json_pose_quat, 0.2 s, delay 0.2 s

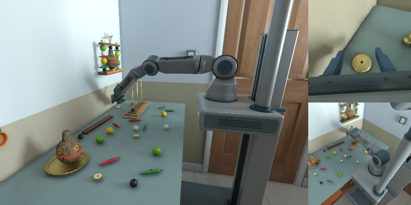R 795 -349 56, 42 -71 -56, -86 -51 0, 64. Base. Camera 229 862 434, 20 -94 -28, -98 -21 1
{"arm": {"position": [0.795, -0.349, 0.056], "rotation": [0.233, 0.767, -0.438, 0.407], "gripper": 0.064}, "base": [0.000, 0.000, 0.000]}

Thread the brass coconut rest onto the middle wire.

{"arm": {"position": [0.794, -0.351, 0.018], "rotation": [0.231, 0.769, -0.434, 0.408]}}
